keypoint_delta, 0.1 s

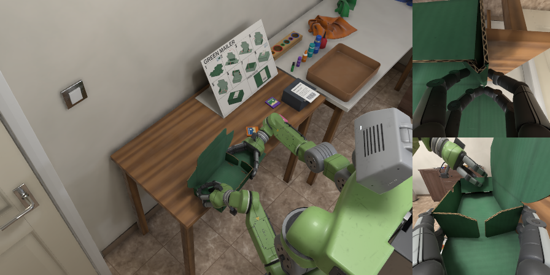R 136 1370 920, -65 22 -73, -74 0 67, 126, tips 19 -84 142, 18 78 146, -18 76 146, -18 -75 145. L -3 1335 773, -59 62 52, -67 0 -75, 27, tips 18 16 147, 18 -28 147, -18 -2 144, -18 12 145. Base. Camera 2182, 0 79 61, 100 0 0

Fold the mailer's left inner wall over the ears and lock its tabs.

R500500500500500499500500499t500500500i500498501m500496502r500506503 L500500501519501521482500480t500482494i500512496m500502499r500497499 B500500500
